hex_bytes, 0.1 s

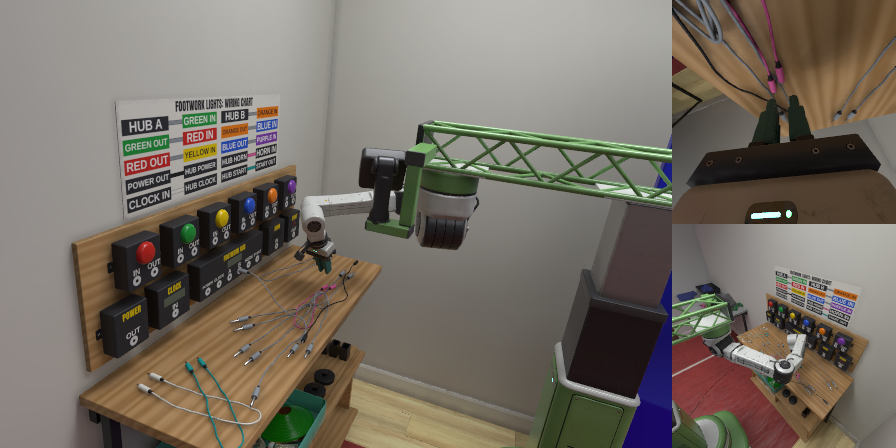R 18 668 1430, 24 91 35, -82 0 57, 17. Base. Camera 753, 3 33 94, 100 -9 0

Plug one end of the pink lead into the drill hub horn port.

80F80181E7FC7E9805D18800800800
